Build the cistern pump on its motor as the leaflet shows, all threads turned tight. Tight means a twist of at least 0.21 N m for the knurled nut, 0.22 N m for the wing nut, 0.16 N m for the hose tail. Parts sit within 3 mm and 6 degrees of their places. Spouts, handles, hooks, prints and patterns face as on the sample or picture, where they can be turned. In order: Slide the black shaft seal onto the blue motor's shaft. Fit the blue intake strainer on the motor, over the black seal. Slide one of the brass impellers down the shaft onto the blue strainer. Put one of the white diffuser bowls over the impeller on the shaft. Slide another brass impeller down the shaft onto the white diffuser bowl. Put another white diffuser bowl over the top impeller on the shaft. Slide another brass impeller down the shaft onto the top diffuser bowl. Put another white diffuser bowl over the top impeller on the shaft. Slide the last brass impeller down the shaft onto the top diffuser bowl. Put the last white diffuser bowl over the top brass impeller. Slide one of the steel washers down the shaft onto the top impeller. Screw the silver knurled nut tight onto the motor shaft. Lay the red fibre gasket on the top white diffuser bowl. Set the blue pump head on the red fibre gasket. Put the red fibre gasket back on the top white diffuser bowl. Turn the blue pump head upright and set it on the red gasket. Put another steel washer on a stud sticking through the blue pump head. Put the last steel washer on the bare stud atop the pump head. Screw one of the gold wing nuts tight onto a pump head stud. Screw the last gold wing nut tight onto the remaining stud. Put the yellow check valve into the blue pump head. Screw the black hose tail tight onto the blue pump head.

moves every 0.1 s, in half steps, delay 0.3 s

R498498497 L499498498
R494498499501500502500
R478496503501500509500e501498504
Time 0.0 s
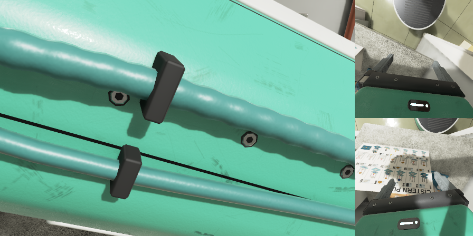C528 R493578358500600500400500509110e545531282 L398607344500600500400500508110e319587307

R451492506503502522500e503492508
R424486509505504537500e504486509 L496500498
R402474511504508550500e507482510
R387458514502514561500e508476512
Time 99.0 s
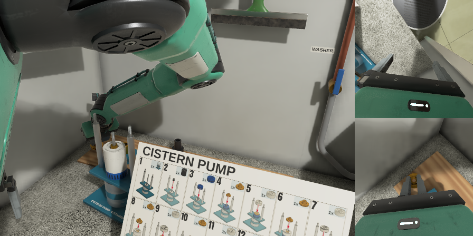C528 R426638475464581546579500561016e512545405 L404617359500600500407500462110e351596291

R558426448500530500500
R560424446502532499500
R557426445499532498500
R553428440499534498500
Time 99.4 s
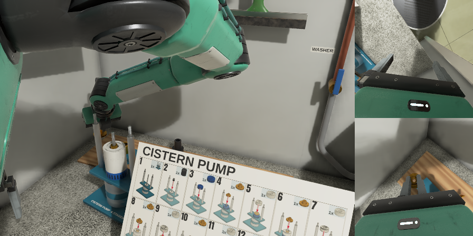C528 R436621467473581551589501546016e530538401 L405617359500600500407500462110e351597291

R548428435500536500500
R543432428500536500500
R537434422499536498500
R530438416499538498500
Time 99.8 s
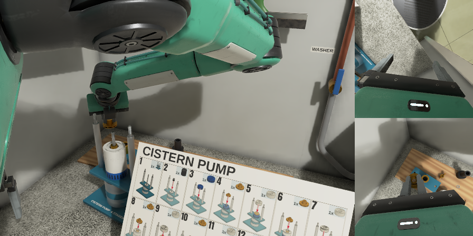C528 R447607457484581556596500527016e540534398 L405617359500600500407500462110e351596291

R523440412499538498500e501490504
R517444408497538499500
R513448409498538501500
R511454414500534500500
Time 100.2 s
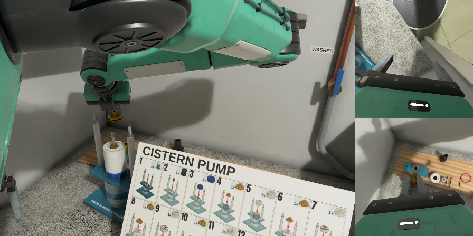C528 R455593441499581558600501500016e546531395 L405617359500600500407500462110e351596291

R507470428499528498500
R504490444499522498500
R502514461497516499500
R500534477
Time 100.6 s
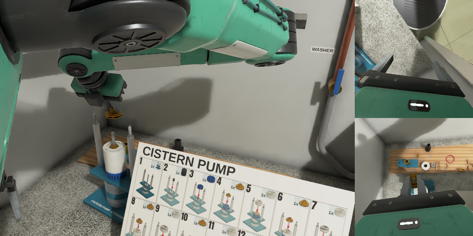C528 R459581421515581556596502472016e543532396 L404617359500600500407500462110e351596291

R500536487500504500500
R500526494
R499514496500500500500
hold
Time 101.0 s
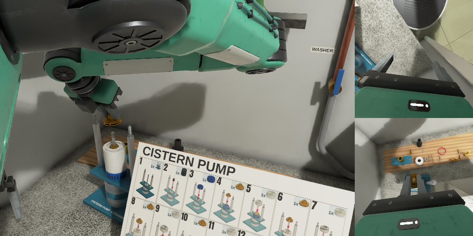C528 R460584414521582554593501463016e541536396 L404617359500600500407500462110e351596291

hold
hold
hold
R497502499
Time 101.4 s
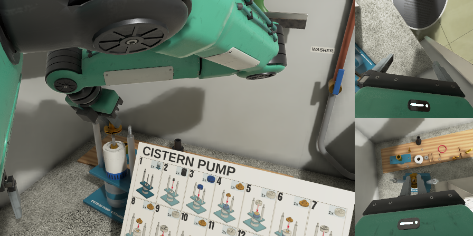C528 R460588414521582553593501462016e540538396 L405617359500600500407500462110e351596291

R497506499
R497508497
R497508497
R499506496
R499506496
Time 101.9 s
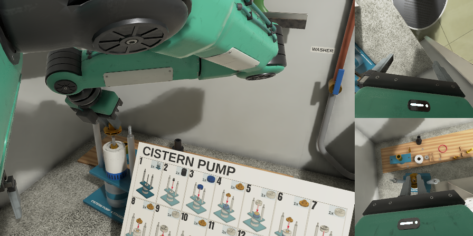C528 R460589414521582553593501462016e540538396 L405617359500600500407500462110e351596291

hold
hold
hold
R499510498
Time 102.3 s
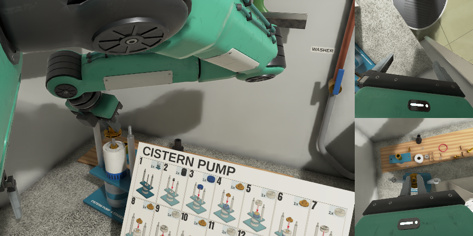C528 R460591414521582553593501462016e540539395 L405617359500600500407500462110e351596291

R499522498
R499530498
R499530496
R499524496
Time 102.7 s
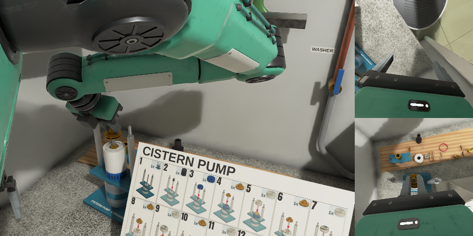C528 R460593414521582553593501462016e540539395 L404617359500600500407500462110e351596291

R499516496500500500514
hold
R499500498
hold
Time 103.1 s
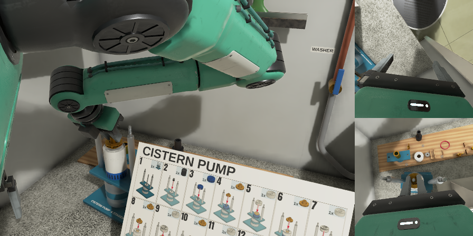C528 R460599414521582553593501462018e539542394 L405617359500600500407500462110e351596291

R499496498
R499486498
R499472498
R498460501500498500500
R499454504500496500500
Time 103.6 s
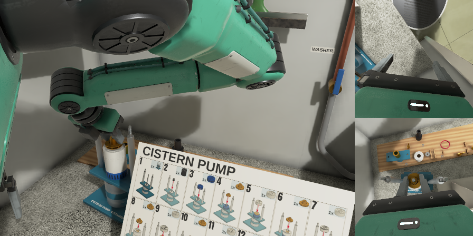C528 R460599414521582553593501462030e539542394 L405617359500600500407500462110e351596291

R503466520502490499500
R508482542503484501500
R514494567501474502500
R518498585500466500540
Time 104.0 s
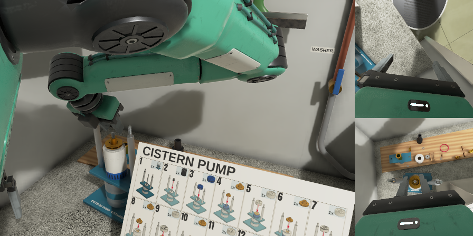C528 R460592415520582554593501464030e540539395 L404617359500600500407500462110e351596291

R520504588500464500540
R520512584500462500535
R524528570502462499500
R527546554503462501500
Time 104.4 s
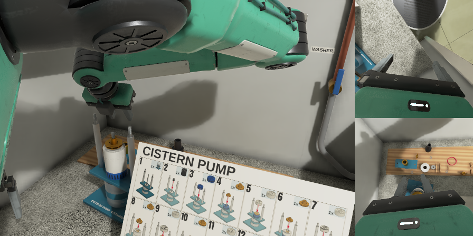C528 R463591431509582557599501484049e548531393 L405617359500600500407500462110e351596291

R531566534501464502500
R536582519500464500500
R538594506502466499500
R536598500503468501500e510508486
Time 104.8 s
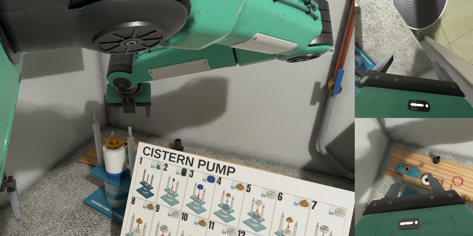C528 R468599445493581558599501511073e556526388 L404617359500600500407500462110e351596291

R533600497500470500500
R530594496500472500500
R521584495500480500500
R513570494500488500500
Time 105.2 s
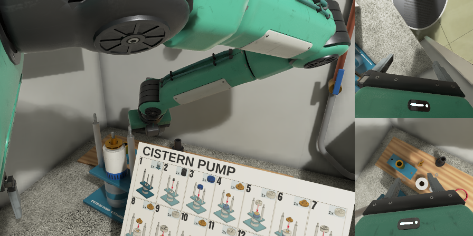C528 R476619447479581555594501534073e560527383 L405617359500600500407500462110e351596291

R505550496
R501532497
R499516496
hold
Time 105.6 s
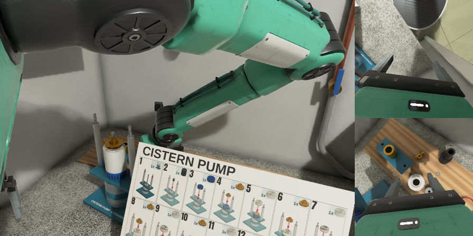C528 R480636447472581551588501547073e559532383 L405617359500600500407500462110e351596291

hold
hold
R503506497
R504516494
R502526495
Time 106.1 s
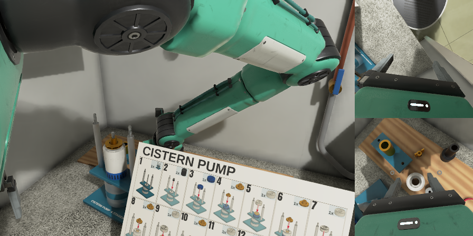C528 R480640447472581551589501546073e557535383 L405617359500600500407500462110e351596291

R501530496
R499526496
R499516496
R499504498499500498500
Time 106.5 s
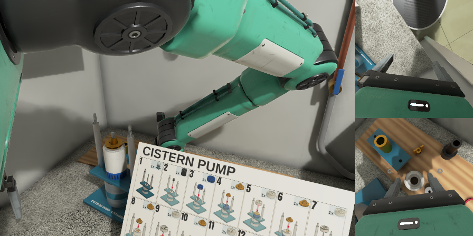C528 R481644446472581551589501546073e556537382 L405617359500600500407500462110e351596291

hold
hold
R499498498500500500460
R499498498501500502460
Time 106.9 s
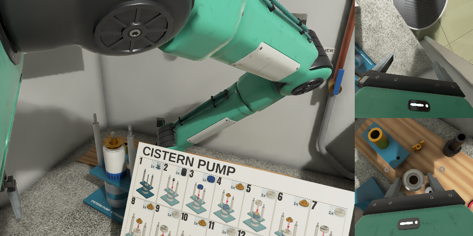C528 R481647446473581551589501546073e555540383 L405617359500600500407500462110e351596291

R499498498500500500460
R499498496500500500490
R497496497500500500490
R499484498500500500490
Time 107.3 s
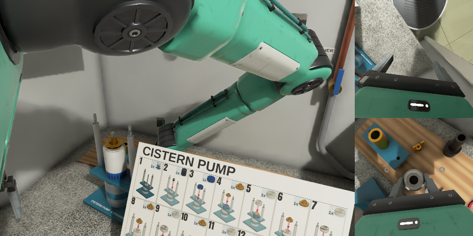C528 R481647446472581551589501546056e555540383 L405617359500600500407500462110e351596291

R499470498
R499450498500502500500
R496432495500504500500
R493416492500512500500
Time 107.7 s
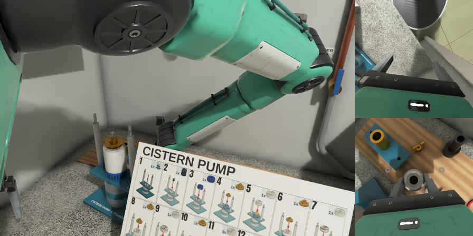C528 R481645446472581551589501546055e555539383 L405617359500600500407500462110e351596291

R491406486500522500500
R489400480500530500500
R485396475502536499500
R481398470502538499500
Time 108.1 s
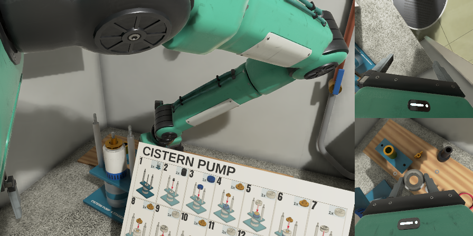C528 R480631445476582552591501541055e559532382 L405617359500600500407500462110e351596291

R477400463500538500500
R470406455500540500500
R465414447499540498500
R458420438499540498500
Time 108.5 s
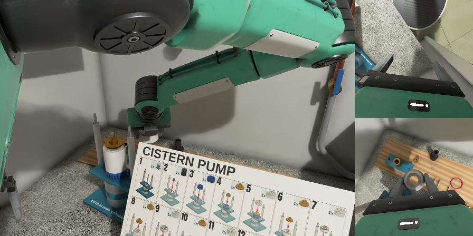C528 R477610440490581557599501516055e563526381 L405617359500600500407500462110e351596291

R454428433500538500500
R453436431500536500500e436526547
R455446435499532498500
R463468447499526498500
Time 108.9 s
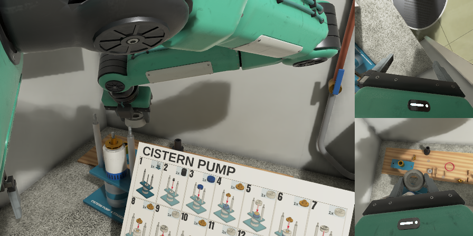C528 R470592428507582557599501487055e558527385 L405617359500600500407500462110e351596291

R471492459500520500500
R485518474500512500500
R492534484500506500500
R496534493
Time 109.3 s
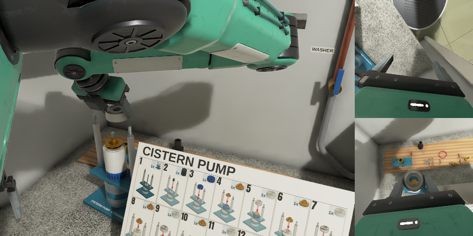C528 R462583417519582554594500466055e545533394 L404617359500600500407500462110e351596291

R496524495
hold
hold
R499498498
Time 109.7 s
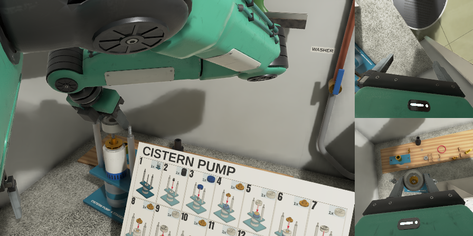C528 R461589414522582553593500462055e541538395 L405617359500600500407500462110e351596291

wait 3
R495506498
R492516496
R492534496
R497548497
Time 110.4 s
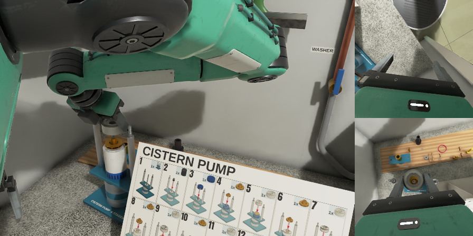C528 R461590414521582553593501462055e541539395 L405617359500600500407500462110e351596291

R499544496
R499530496
R499520496
R499514498
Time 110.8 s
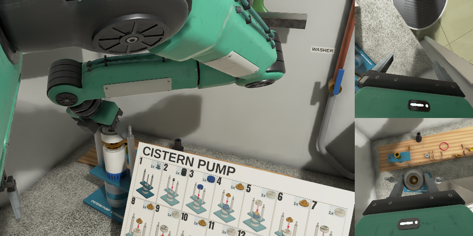C528 R460597414521582553593500462055e540542394 L404617359500600500407500462110e351596291

R499508496
R499502496
hold
hold
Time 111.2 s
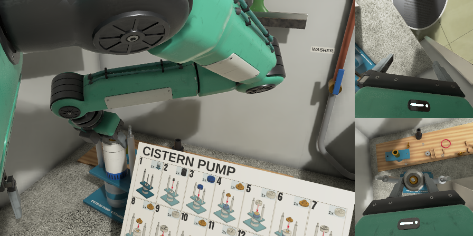C528 R460602414521582553593501462055e539544393 L405617359500600500407500462110e351596291

R499500496500500500510
hold
hold
R499498498
R499490498
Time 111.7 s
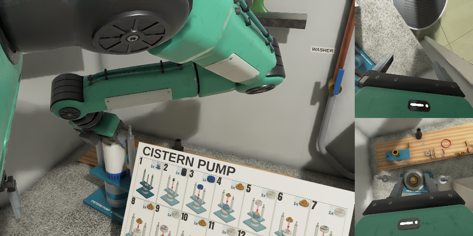C528 R460602414521582554593501462059e539544393 L405617359500600500407500462110e351596291

R499478498
R499460498
R499440498
R506432506497504503500
